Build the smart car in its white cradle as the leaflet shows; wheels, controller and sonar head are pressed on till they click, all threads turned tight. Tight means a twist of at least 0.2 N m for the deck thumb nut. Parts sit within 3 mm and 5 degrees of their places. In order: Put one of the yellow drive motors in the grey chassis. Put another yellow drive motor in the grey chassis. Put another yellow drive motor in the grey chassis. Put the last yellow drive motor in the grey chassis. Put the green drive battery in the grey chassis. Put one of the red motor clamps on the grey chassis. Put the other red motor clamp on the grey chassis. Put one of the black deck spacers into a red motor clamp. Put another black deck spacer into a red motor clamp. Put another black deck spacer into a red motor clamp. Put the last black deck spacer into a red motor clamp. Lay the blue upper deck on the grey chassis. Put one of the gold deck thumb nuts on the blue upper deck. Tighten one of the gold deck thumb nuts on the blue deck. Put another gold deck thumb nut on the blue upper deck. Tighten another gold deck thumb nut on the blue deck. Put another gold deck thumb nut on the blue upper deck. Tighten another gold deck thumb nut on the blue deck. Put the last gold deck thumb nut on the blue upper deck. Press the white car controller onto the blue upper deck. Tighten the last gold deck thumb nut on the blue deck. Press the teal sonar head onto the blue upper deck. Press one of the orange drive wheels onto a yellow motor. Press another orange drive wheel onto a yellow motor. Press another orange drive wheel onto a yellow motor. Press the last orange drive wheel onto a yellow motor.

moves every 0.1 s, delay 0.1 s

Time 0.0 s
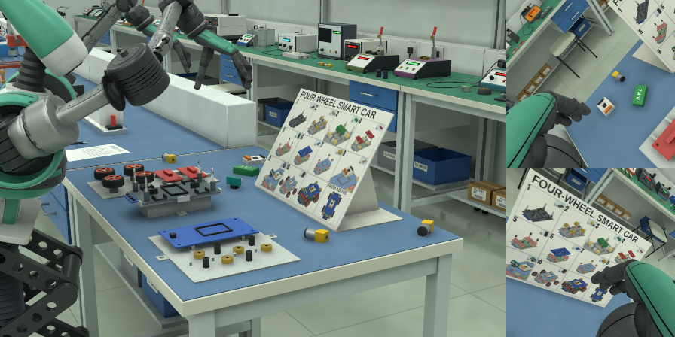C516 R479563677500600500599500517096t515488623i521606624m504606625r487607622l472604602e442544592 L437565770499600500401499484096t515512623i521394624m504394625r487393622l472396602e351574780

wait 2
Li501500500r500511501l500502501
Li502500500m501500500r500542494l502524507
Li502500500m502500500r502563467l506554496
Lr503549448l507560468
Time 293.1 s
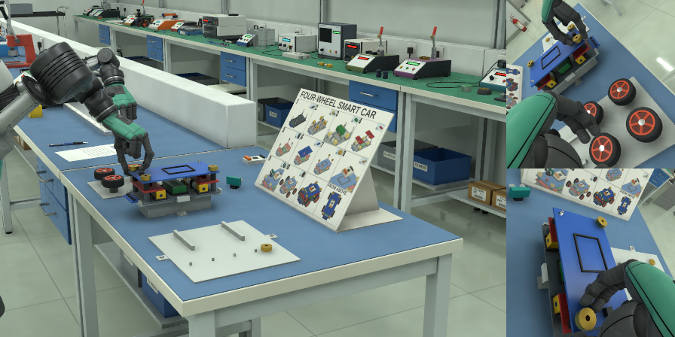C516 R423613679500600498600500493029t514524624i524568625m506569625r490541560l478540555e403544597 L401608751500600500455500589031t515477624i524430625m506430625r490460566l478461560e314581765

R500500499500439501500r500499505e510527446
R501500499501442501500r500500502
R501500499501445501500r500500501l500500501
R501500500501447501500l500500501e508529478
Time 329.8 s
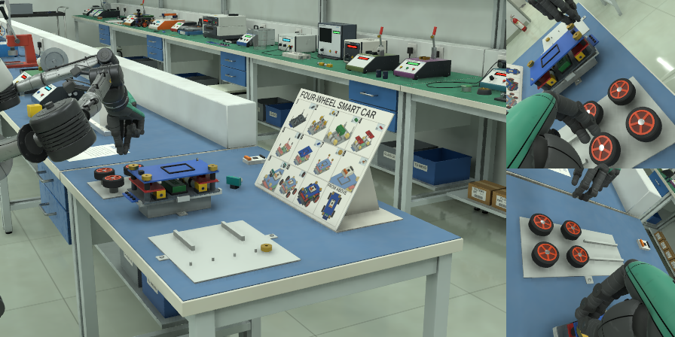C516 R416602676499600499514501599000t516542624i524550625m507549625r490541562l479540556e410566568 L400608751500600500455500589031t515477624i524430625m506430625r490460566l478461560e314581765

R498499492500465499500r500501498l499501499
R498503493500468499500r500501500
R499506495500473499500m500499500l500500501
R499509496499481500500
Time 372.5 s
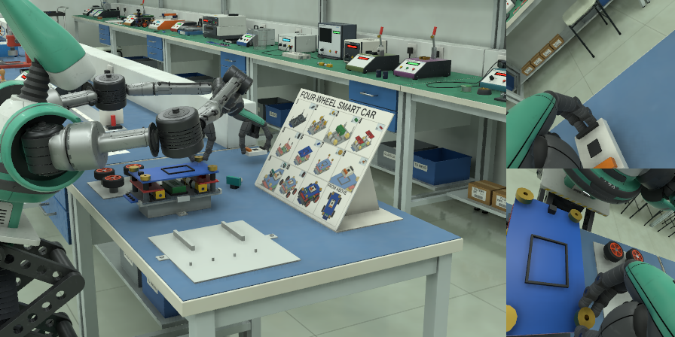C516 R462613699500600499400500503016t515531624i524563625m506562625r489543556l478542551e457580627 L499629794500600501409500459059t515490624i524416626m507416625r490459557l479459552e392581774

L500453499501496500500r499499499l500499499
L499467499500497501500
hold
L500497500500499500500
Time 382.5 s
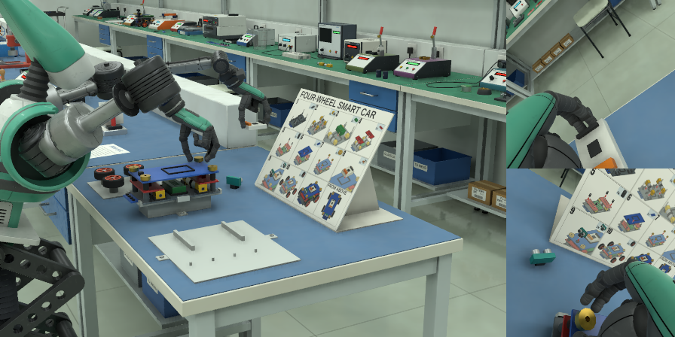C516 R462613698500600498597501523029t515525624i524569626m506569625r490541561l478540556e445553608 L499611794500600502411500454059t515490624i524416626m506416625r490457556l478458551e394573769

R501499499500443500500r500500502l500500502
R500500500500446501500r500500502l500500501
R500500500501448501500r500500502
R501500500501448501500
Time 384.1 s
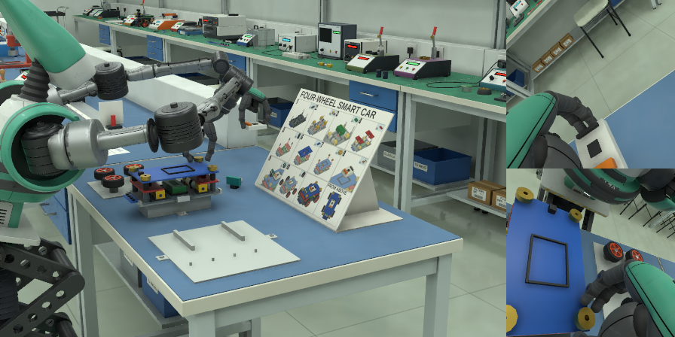C516 R462613699499600500400499502029t515525624i524569626m506569625r490540566l479539559e457578626 L499611794500600502411500454059t515490624i524416626m506416625r490457556l478458551e394573770

hold
hold
Lt501482498i499508499
R499499499t500505500i500494500m500495500
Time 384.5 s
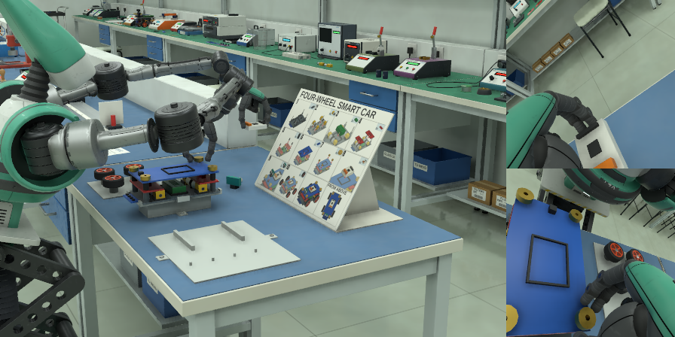C516 R462613699499600499400499503029t515525624i524569626m506569625r490540566l479539559e457578627 L499611794500600502411500454059t515490624i524416626m506416625r490457556l478458551e394573770

hold
R499499500500501499500t500505500i500494500m500495500
Rt500501499i500498499m500499499
Rt501507498i499497498m500498498r500500499l500500499 Lt501483499
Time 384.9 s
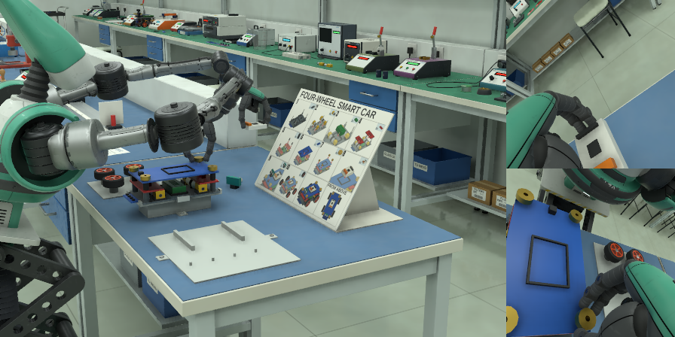C516 R462613698500600499400500503021t515528625i524564626m506564626r490540566l479539559e457578626 L499611794500600502411500454059t515490624i524416625m506416625r490457556l478458551e394573770

Rt501513496i499494498m500495498r500500497l501500497
R500499500500513500500t502516495i499493498m500494498 Lt501484499i500507500m500509499
R499499499500536500500m500494498r500500497l501501497e498499468 Lt501482498
R499499499501555500500t501515496i499492498m500493498r500500497 Lt501481498i500508500m500509498
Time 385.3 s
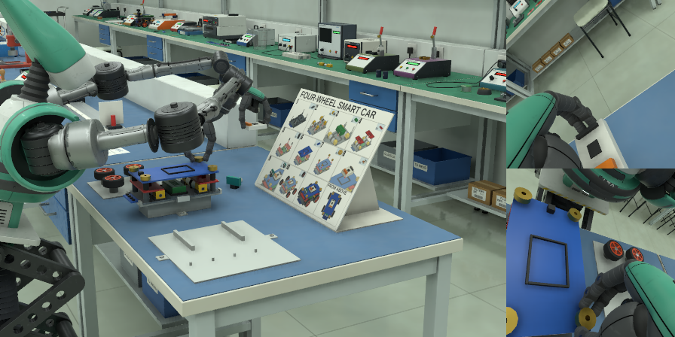C516 R462613699500600499400500509017t515531624i524563625m506563625r490540563l479539557e457578625 L499611794500600502411500454059t515490625i524416625m506416625r490457556l478458551e394573770

R499499499501563500500m500493497r500500497l500500498e489496443
R500499499501564500500i499493498r500500497l500500498
R500499500501564500500l500500498e481492449
R499499500501562500500t503514496r500501498l500501498
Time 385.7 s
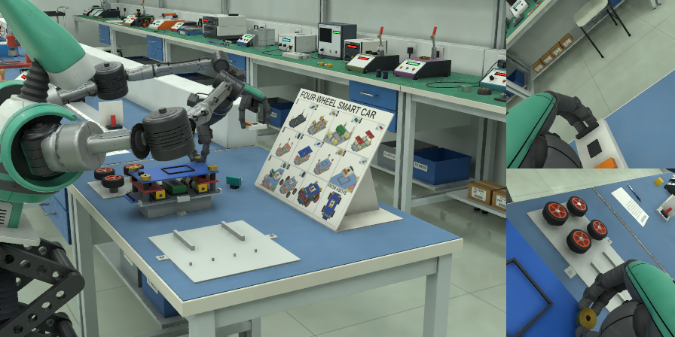C516 R462613698500600498437502578017t514531624i524562625m506563625r490540560l479540554e453576604 L499611794500600502411500454059t515490625i524416625m506416625r490457556l478458551e394573770

R499499500501558499500
R499499500501555500500e487487483
R499499500500553500500m499492497r499501498l500501499
R499499500500553500500
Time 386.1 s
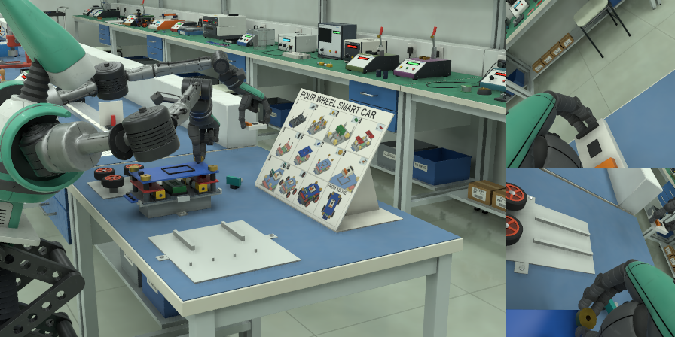C516 R462614698500600498514502599017t514531624i524562625m506563625r490541558l479540552e446572592 L499611794500600502411500454059t515490625i524416625m506416625r490457556l478458551e394573770

R499500500500556499500e500474517
R499500501500559499500r500502499l500501499
R500499501499562500500
R500500500499564500500e505468557
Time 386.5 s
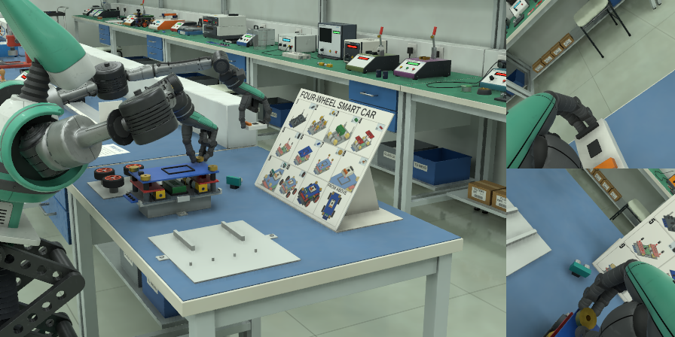C516 R462613698500600499579501562017t514531624i524562625m506563625r490542556l478542551e446563597 L499611794500600502411501454059t515490625i524416625m506416625r490457556l478458551e394573770

R500499500499565499500
R500499500499565499500e500478563
R500500500499564500500e494480562
R500500500499564500500e486478558
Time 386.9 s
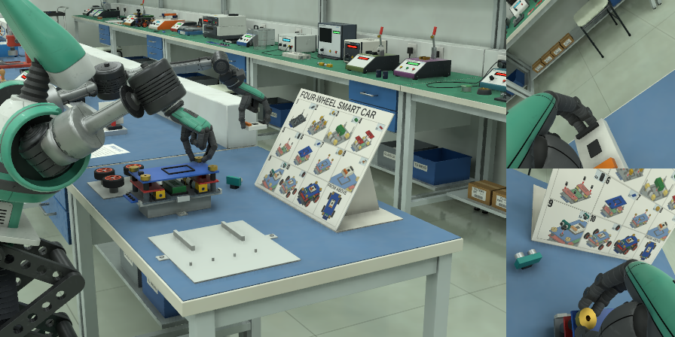C516 R462613699500600500598500479017t515531624i524562625m506563625r490543556l478542551e448553619 L499611794500600502411500454059t515490625i524416625m506416625r490457556l478458551e394573770

R499499500498549500500e484480542
R499499500499526500500
hold
hold
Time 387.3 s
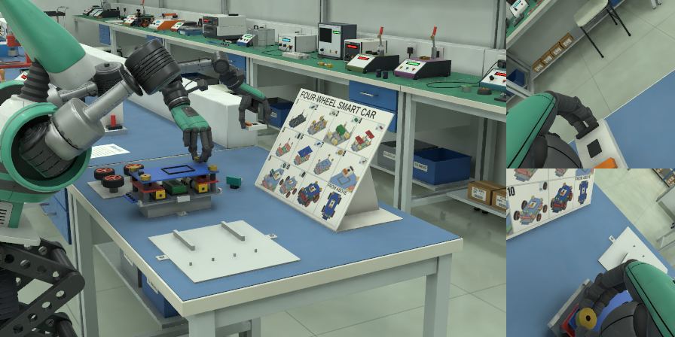C516 R462613699500600499564499423017t515531624i524562625m506563625r490543556l478542551e443546636 L499611795500600502411500454059t515490625i524416625m506416625r490457556l478458551e394573770

hold
Rt502510497i499496499m500495498
Rt501506498i499497499m500497498
Rt500501500i500499500m500499500
R499499500500501500500t500499500i500501500m500501500
Rt500499500m500501500
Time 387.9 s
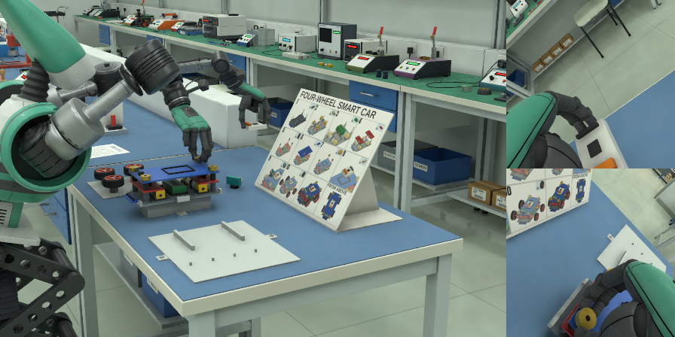C516 R462613699500600499564499423019t515529624i524563625m506564625r490543556l478542551e443546636 L499611794500600502411500454059t515490625i524416625m506416625r490457556l478458551e394573770

R499500500500493500500t500499500i500502500m500502500
R500500499500470500500t500498500i500502500m500502500
R500499499500449500500t500497500i500503500m500503500e502499460
R500499499500438500500i500503500m500502500
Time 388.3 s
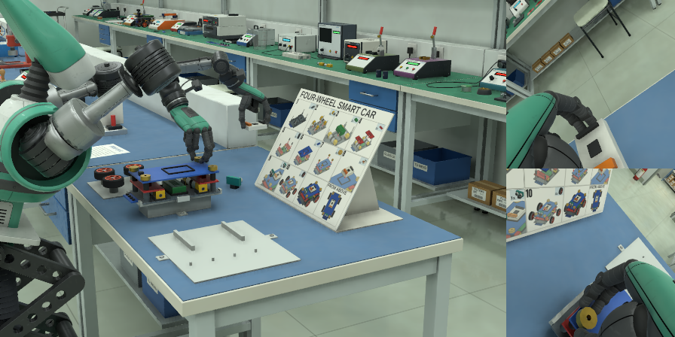C516 R462614699500600499581499441023t515528624i524565625m506566625r490543556l478542551e444546633 L499611795500600502411500454059t515490625i524416625m506416625r490457556l478458551e394573770

R499499499500436500500t500498500i500503500r500499502l500499501e502512441
R499500499500436500500m500501500r500498506l500498503
R499500499500436500500r500498505l501498506e500530439
R499500499500438500500r500497504l501499503
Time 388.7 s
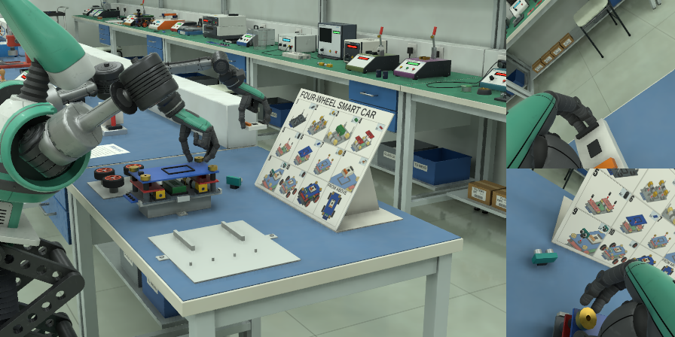C516 R462613699500600498597500525028t514526624i524569625m506568625r490541560l478541553e444550611 L499611794500600502411500454059t515490625i524416625m506416625r490457556l478458551e394573770

R500499499501441500500t501499500r500498503l501498503
R500499499501445501500m501500500r500499503l501499503e498529469
R501499500501448501500
R501500500500448501500e507526494
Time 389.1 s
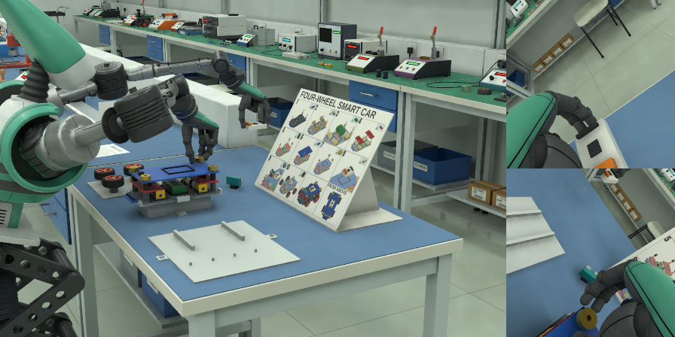C516 R462614698501600498549502587029t515525624i524569625m506569625r490539564l479539558e443563593 L499611794500600502411500454059t515490625i524416625m506416625r490457556l478458551e394573770

R501500500500446501500r500501501l500500501e516537505
R502501499500444501500r500501501l500500501
R501502499500441501500r500501501
R501498501500438501500
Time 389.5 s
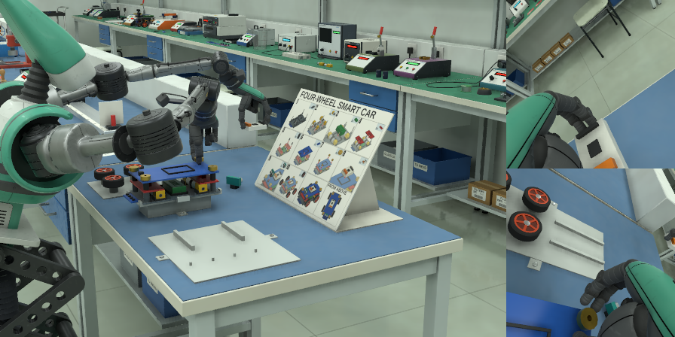C516 R462614698501600498476502597029t515525624i524569625m507569625r490540565l479539559e448575594 L499611794500600502411500454059t515490625i524416625m506416625r490457556l478458551e394574770

R499499501500436501500
R499500501500435501500
R499500501499435501500e510498560
R500500501499442501500
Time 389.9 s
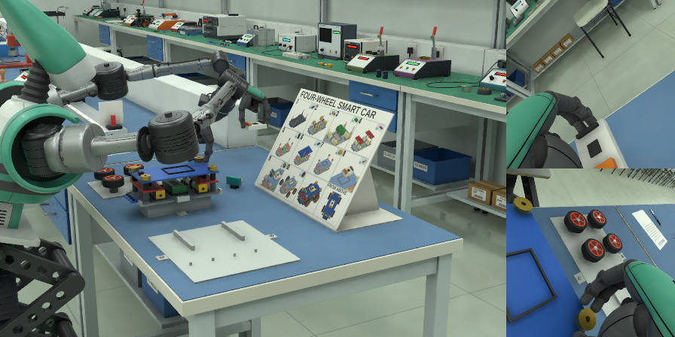C516 R462614698500600500410500543029t515525624i524569625m507569625r490540566l479539559e456580612 L499611794500600502411501454059t515490625i524416625m506416625r490457556l478458551e394573770

R499498500499465500500
R499501499499487500500
hold
hold
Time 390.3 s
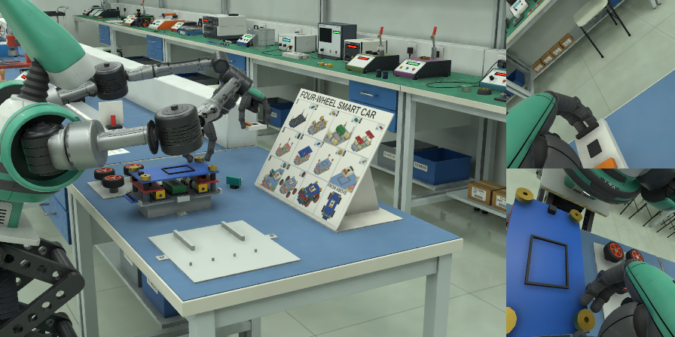C516 R462613699500600500400500503029t515525624i524569625m507569625r490540566l479539559e457579626 L499611794500600502411500454059t515490625i524416625m506416625r490457556l478458551e394573770

Ri499499500
R501499500t500504500i499495500m500496500
Ri500495500e499496499
Rt500504500i500495500m500496500
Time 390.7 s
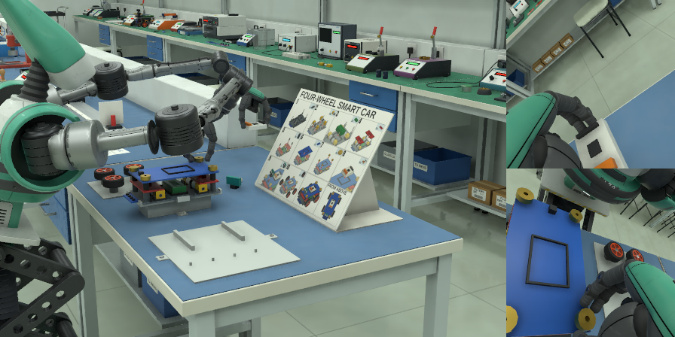C516 R462613698500600499400500503025t515526624i523566625m507567625r490540566l479539559e457579626 L499611794500600502411500454059t515490625i524416625m506416625r490457556l478458551e394573770

Rt500503500m500496500
R500500500500505500500t500503500
R500500499500525499500t500503499i500498499m500499499
R500500499500547499500t500509497i499495498m499497498r500500498l500501498e496500456
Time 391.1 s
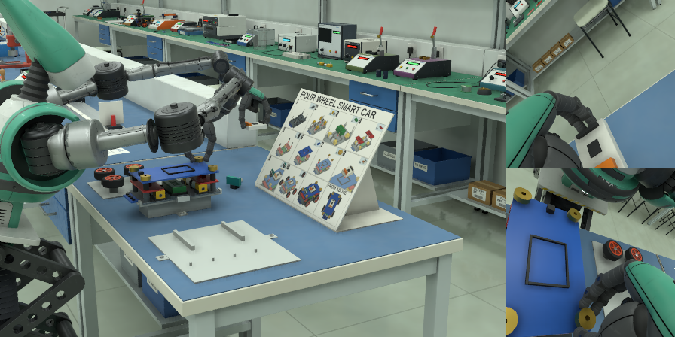C516 R462614699500600499400500508020t516529624i524563626m507564625r490540566l479539559e457578626 L499611794500600502411500454059t515490625i524416625m506416625r490457556l478458551e394573770

R500500499500560500500t501515495i499492497m499493497r500500497l501500497
R500499499501564500500m499492497r500500497l501500497e486495442
R499499500501565500500i499492498r500500497l501500498
R499499500501564499500m500492497r500500497l500500498
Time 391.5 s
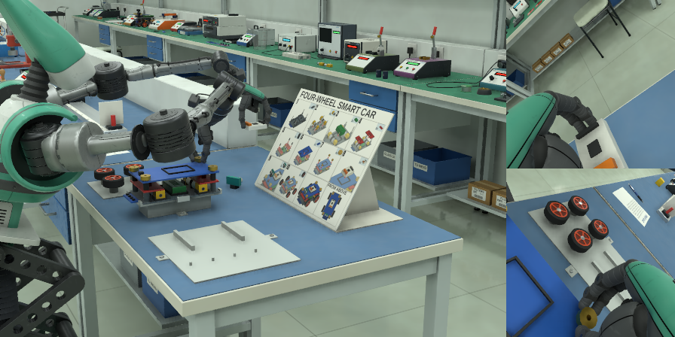C516 R462614698500600498437502578016t515532623i524562625m506564625r490540562l479539556e454578607 L499611794500600502411500454059t515490625i524416625m506416625r490457556l478458551e394573769

R499499500501560500500r500500497l500500498
R500499500501556500500t502513496r500500497l500500498e484487475
R500499500501554500500
R499499500501554499500r500501498l500501498
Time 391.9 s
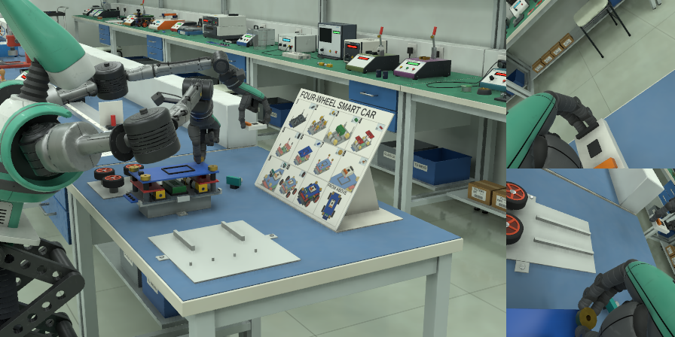C516 R462614698500600498514502599016t515531623i524561625m506564625r490540559l479539554e447574593 L499611794500600502411500454059t515490625i524416625m506416625r490457556l478458551e394573770

R499499500500555499500
R500499501500557500500e503473524
R500499501500560500500r499501499l500501499
R500499501500563499500
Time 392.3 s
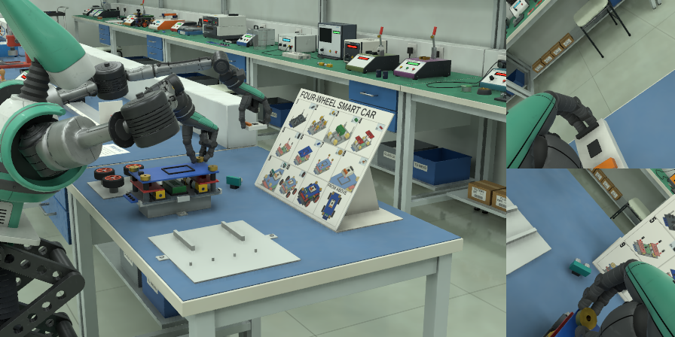C516 R462614698499600499579501562016t515531623i524561625m506564625r490541557l479540552e446566595 L499611794500600502411500454059t515490625i524416625m506416625r490457556l478458551e394573769

R500499500500564499500e505471559
R500499500499565500500r500501499l500501499
R500499500499565500500e497478563
R499499500499564500500e487473561
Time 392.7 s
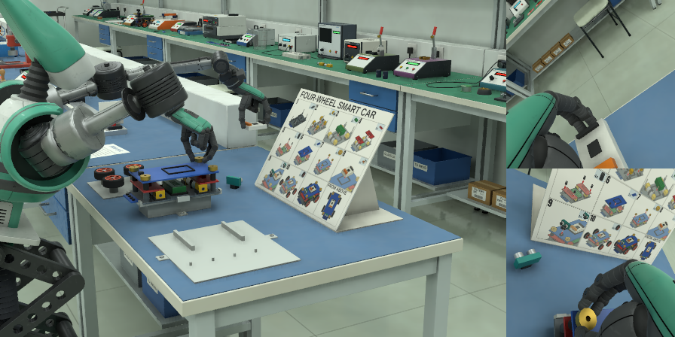C516 R462614698500600500598500478016t515531623i524561625m506563625r490542556l478542551e448555616 L499611794500600502411500454059t515490625i524416625m506416625r490457556l478458551e394573769

R499499500499558500500e483476551
R499499500499537500500
R500499500500515500500
hold
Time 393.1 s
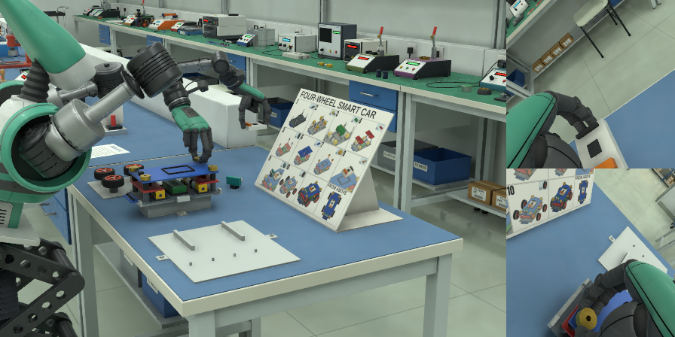C516 R462614699500600498564499423016t515531623i524561625m506563625r490542556l478542551e444548635 L499611794500600502411500454059t515490625i524416625m506416625r490457556l478458551e394573770

hold
Rt503513496r500501500
R499499500500500500500t501506499i499497499m500497499
R499499500500501500500t499500500i500501500m500501500r500499500
Rt500499500r500499500
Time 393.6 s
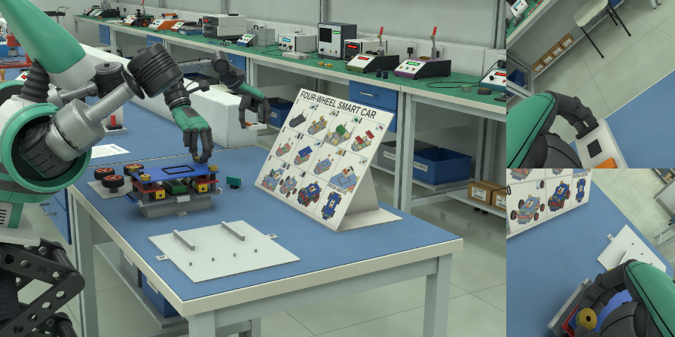C516 R462614699500600499564499423017t515530624i524561625m506564625r490543556l478542551e444548636 L499611794500600502411500454059t515490625i524416625m506416625r490457556l478458551e394573770

R499499500500496500500t500499500i500501500m500501500
R500499499500475500500t500498500i500502500m500502500
R500499499500452500500t500497500i500503500m500503500e501498463
R499499499500439500500
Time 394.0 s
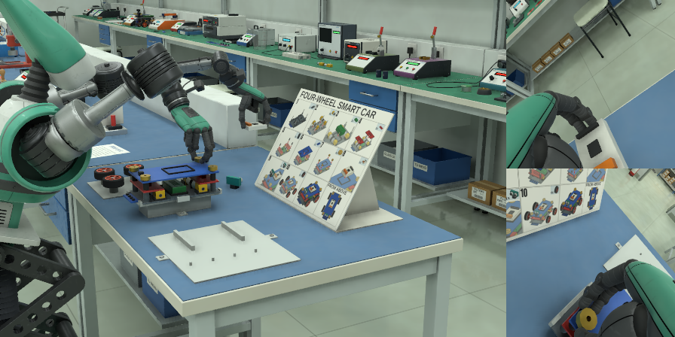C516 R462614699500600499578499438022t515528624i524564625m507566625r490542556l478542551e445548633 L499611795500600502411500454059t515490625i524416625m506416625r490457556l478458551e394573770

R499499499500436500500e502510442
R499500499500436500500i500503500r500498502l500499501
R499500499500436500500t500499500r500499506l501498505e500528438
R499500499500438500500m500501500r500499505l500498504
